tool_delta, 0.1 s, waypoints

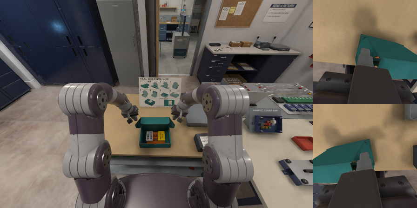R 126 580 464, -20 96 19, 97 22 -5, 0. L -146 582 457, 20 96 20, 97 -22 8, 0. Base. Camera 1648, 0 69 72, 100 0 0

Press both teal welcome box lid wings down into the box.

R493484515500500498500 L494518516500501498500 B500499500
